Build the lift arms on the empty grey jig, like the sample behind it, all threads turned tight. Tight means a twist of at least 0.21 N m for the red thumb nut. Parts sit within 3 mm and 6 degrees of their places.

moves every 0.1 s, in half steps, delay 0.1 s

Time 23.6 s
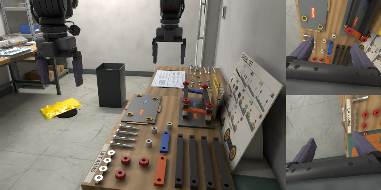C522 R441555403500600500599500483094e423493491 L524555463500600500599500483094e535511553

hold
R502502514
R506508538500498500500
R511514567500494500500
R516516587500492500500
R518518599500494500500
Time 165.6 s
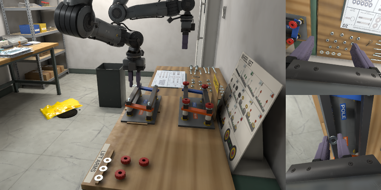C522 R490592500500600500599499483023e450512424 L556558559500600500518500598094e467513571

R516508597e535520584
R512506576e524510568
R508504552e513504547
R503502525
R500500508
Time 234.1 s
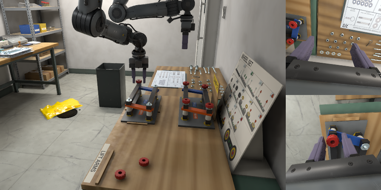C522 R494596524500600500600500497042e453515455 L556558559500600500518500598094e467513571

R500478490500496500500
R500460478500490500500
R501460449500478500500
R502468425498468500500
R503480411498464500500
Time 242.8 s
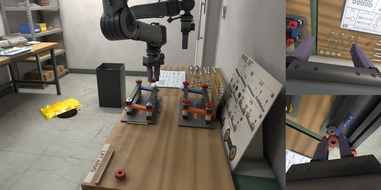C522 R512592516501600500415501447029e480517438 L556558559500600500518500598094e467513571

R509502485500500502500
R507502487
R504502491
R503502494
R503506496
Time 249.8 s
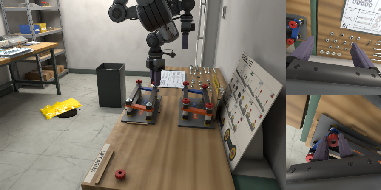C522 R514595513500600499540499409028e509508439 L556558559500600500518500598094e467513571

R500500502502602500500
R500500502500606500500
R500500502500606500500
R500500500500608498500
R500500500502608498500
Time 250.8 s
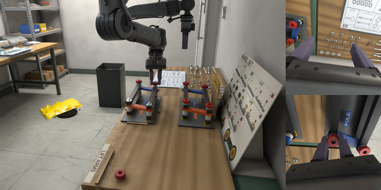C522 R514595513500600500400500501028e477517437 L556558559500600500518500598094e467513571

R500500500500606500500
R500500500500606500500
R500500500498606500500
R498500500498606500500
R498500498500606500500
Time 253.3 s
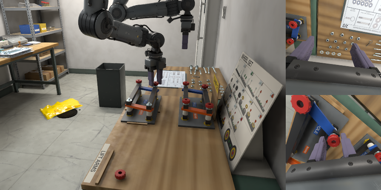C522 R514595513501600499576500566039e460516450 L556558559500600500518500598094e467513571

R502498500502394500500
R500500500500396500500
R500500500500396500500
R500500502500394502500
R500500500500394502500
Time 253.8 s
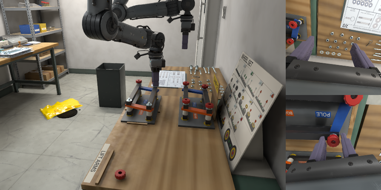C522 R514595513501600499484501599039e465517441 L556558559500600500518500598094e467513571

R500500500502394502500
R500500500502394502500
R500500500500394500500
R500500500500396500500
R500500500500396502500
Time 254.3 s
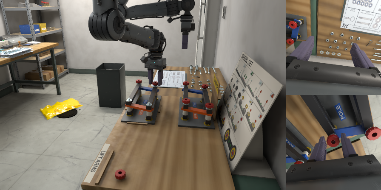C522 R514595513501600499408501538039e471517437 L556558559500600500518500598094e467513571

R500500502500394502500
R500500502500394500500e547496497
R500500500500394500500
R500500498500394502500
R500500500500394502500
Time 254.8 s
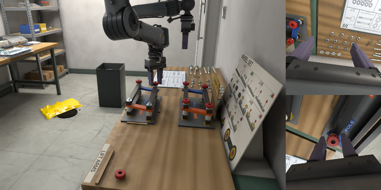C522 R514595513501600499419500442039e482516436 L556558559500600500518500598094e467513571

R500500502500394502500
R500500500500394502500
R500500500500396502500
R500500500500396502500
R500500500500400500481
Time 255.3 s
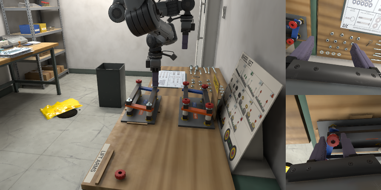C522 R514595513500600499506499400039e500512437 L556558559500600500518500598094e467513571

R500500500500426500500
R500500500500456502500
R500500502500480502500
R500500500
hold
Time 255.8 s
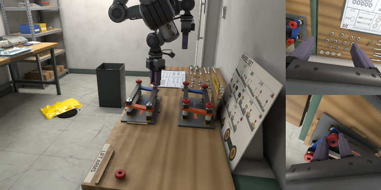C522 R514595513500600499553499415028e511507439 L556558559500600500518500598094e467513571

hold
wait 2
R500500500500534500500
R500500500500568500500
R500500500500590500500
R500500500500602500500
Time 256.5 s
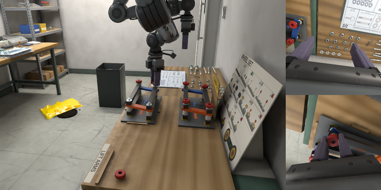C522 R514595513500600500530500405028e507509438 L556558559500600500518500598094e467513571

R500500500500606500500e426526494
R500500500500606500500
R500500500500606500500
R500500500500606500500
R500500500498606500500
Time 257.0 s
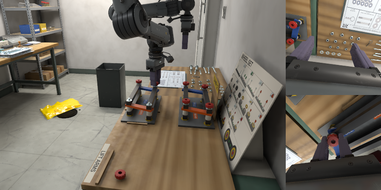C522 R514595513500600500437500423028e488515437 L556558559500600500518500598094e467513571

R500500498498606500500
R500500498500606500500
R498500498500606500500
R498500498500606500500
R498500500498606500500
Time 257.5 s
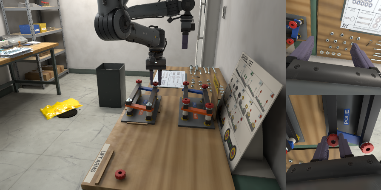C522 R514595513500600500401500513028e475517437 L556558559500600500518500598094e467513571

R498500500498606500500
R498500500500606500500
R498500500500606500500
R498500500500606500500
R500500500500606502500
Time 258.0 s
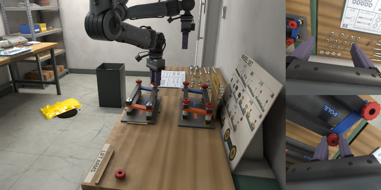C522 R514595513501600500459500591028e467517439 L556558559500600500518500598094e467513571

R500500500500606502500
R498500500498606500500
R498500500498606500500
R498500502500606500500
R498500502500606500500
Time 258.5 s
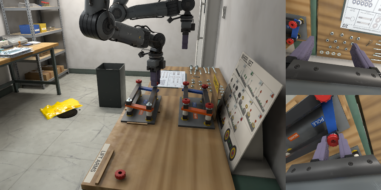C522 R514596513500600500556500583028e461517446 L556558559500600500518500598094e467513571

R500500502500606502500
R500500502500606502500e482492552
R500500502500606500500
R500500502500600500511
R500500502500574500500
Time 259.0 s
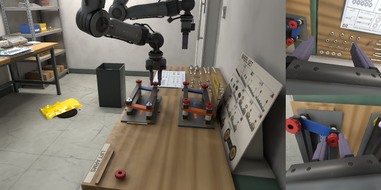C522 R514596513500600500599500486028e453513463 L556558559500600500518500598094e467513571

R500500502500538500500
R500500502500486500500
R500500502500440500500e522514459
R504498501500412500500
R502500498500398500500
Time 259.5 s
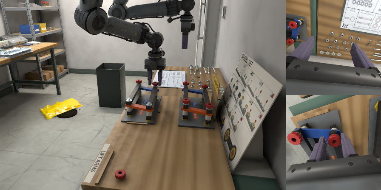C522 R514596513500600500598500482039e454514462 L556558559500600500518500598094e467513571

R502500500500394500500
R500500500500394500500
R500500500500394502500
R500500502502394502500
R502498502502396500500
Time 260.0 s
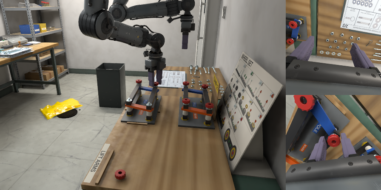C522 R514596513500600499569501572039e461517448 L556558559500600500518500598094e467513571

R500500500500396500500
R500500500500396500500
R500500502502396502500
R500500500500396502500
R500500500500396500500
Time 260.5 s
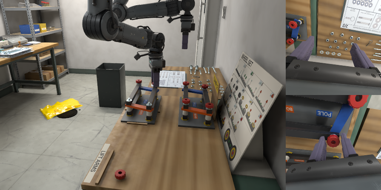C522 R514596513500600500476500597039e466517441 L556558559500600500518500598094e467513571

R502500500500396500500
R500500500500394502500
R500500500500394502500
R498500500502396502500
R500500500502396502500e540498495
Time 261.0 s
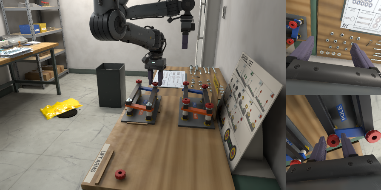C522 R514596513500600499405501532039e473517437 L556558559500600500518500598094e467513571

R500500500500394500500
R502500500500396500500
R500500502500396502500
R500500502500396502500
R500500500500396500500
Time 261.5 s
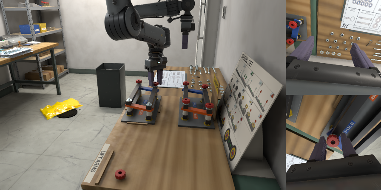C522 R514596513500600500429500429039e489515437 L556558559500600500518500598094e467513571

R500500500500396500500
R500500500500396502500
R500500500500396502500
R500500500500400500481
R500500498500426500500
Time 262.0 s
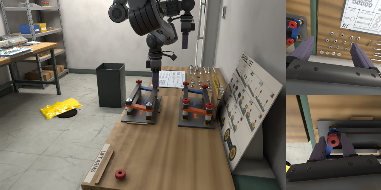C522 R514596513500600500511500401039e504510438 L556558559500600500518500598094e467513571

R500500500500456502500
R498500502500480502500
hold
hold
hold
